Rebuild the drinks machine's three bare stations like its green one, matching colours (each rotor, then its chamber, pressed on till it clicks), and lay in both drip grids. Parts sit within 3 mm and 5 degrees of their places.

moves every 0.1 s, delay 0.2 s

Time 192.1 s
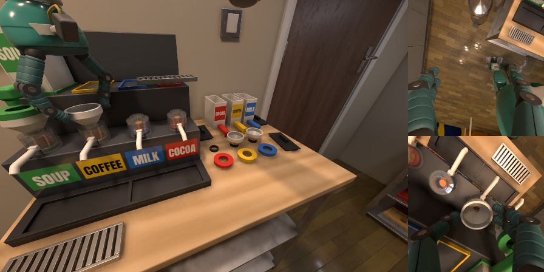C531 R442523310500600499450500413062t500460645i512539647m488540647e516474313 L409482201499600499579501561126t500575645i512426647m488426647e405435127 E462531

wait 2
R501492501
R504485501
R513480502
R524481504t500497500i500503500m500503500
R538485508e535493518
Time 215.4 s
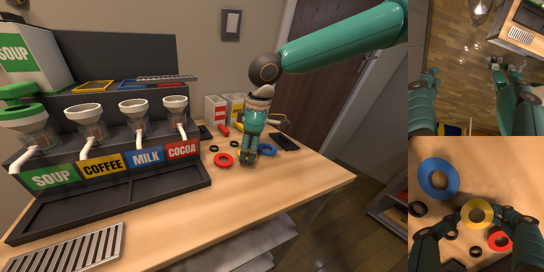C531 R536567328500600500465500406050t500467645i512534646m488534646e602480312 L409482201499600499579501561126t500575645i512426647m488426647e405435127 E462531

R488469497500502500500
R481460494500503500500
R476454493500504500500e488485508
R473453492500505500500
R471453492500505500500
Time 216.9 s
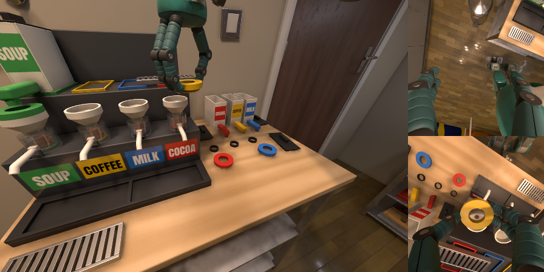C531 R488511316500600500432500427050t500467645i512534646m488534646e560469325 L409482201499600499579501561126t500575645i512426647m488426647e405435128 E462531

R445497492501514500500e446494492
R446501491500514500500e447499489
R446504491500515501500
R449510492500515501500
R454512494501515501500
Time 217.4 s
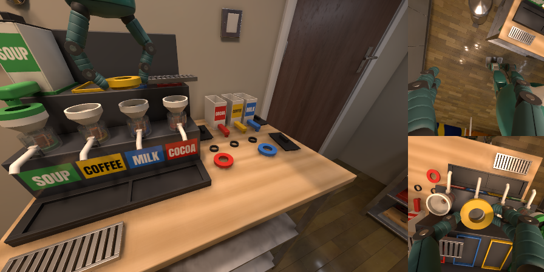C531 R459511312501600499414500449050t500467645i512534646m488534646e531466321 L409482201499600499579501561126t500575645i512426647m488426647e405435128 E462531

R466512496501512501500
R478509497500508501500
R490505499
hold
hold
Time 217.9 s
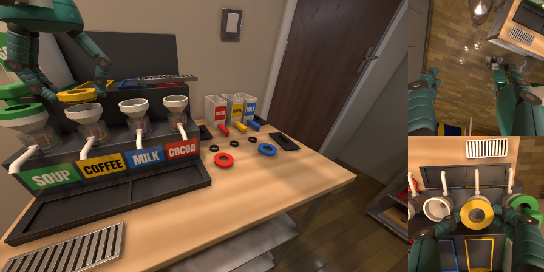C531 R442516310500600499406500466050t500467645i512534646m488534646e516467314 L409482201499600499579501561126t500575645i512426647m488426647e405434127 E462531

R500500500
hold
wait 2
R500504500
R500508500
R500510499
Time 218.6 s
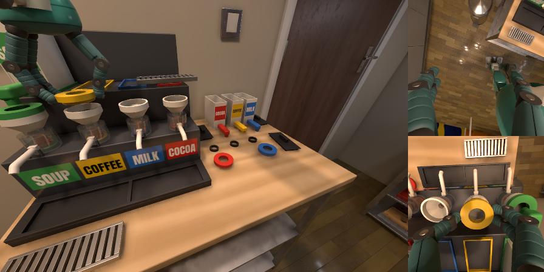C531 R442517310500600500406500465050t500467645i512534646m488534646e516468314 L409482201499600499579501561126t500575645i512426647m488426647e405434127 E462531

R500508499
hold
hold
R500500500
hold
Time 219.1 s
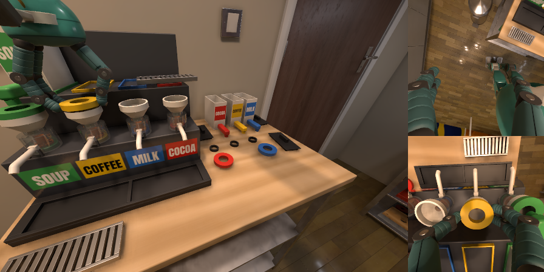C531 R442520310500600500406500465050t500467645i512534646m488534646e516470314 L409482201499600499579501561126t500575645i512426647m488426647e405434127 E462531

hold
R500501500
R500502500t500518496i500484497m500485497
Rt500506499i500495499m500495499
Rt500499500i500501500m500501500
R500500500t500498500i500502500m500502500
Rt500497500i500503500m500503500
Rt500497500i500504500m500504500
Rt500495500i500505500m500505500
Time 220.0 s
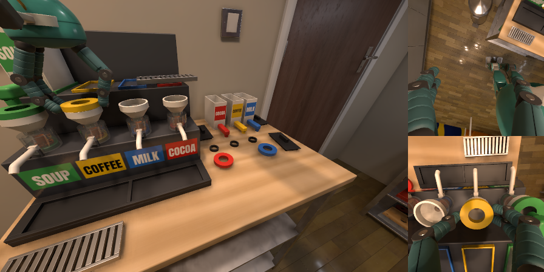C531 R442520310500600499406500465055t500464645i512536646m488536646e516470314 L409482201499600499579501561126t500575645i512426647m488426647e405434127 E462531

Ri500503500
Rm500502500
hold
hold
hold
R500492500
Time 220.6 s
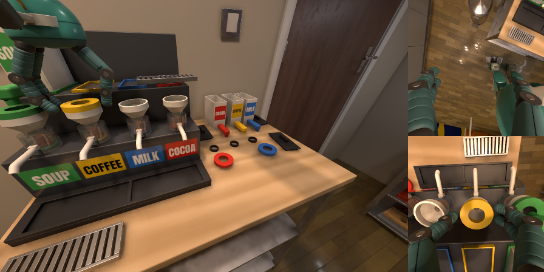C531 R442520310500600499406500465065t500459645i512540646m488540646e516470314 L409482201499600499579501561126t500575645i512426647m488426647e405434127 E462531

R502483501
R512477503
R525477505t500497500i500503500m500503500
R540482509e537491518
R551490511i500502500e548495520
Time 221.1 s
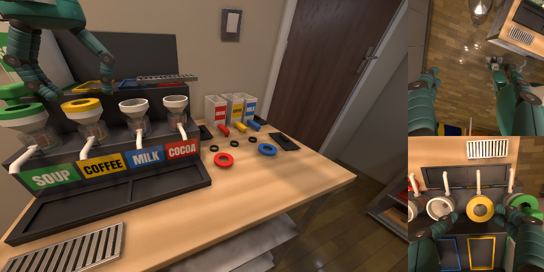C531 R447511318500600500406500465066t500458645i512541646m488541646e520466324 L409481208500600499579501562126t500575645i512426647m488426647e405434134 E462531

R556496511e553499518
R556500510
R555502510
R555504510
R556505510
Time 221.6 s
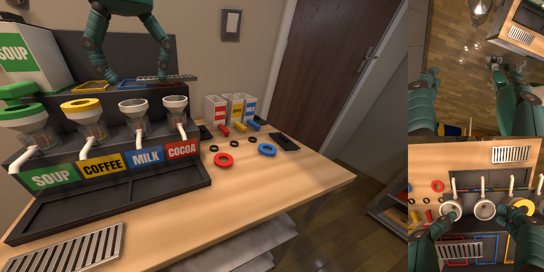C531 R476510316499600500406499465070t500456645i512543646m488543646e549465325 L409482201500600499579501561126t500575645i512426647m488426647e405434127 E462531

R555507511
R553511511
R551517512
R548524512e550494486
R545530513
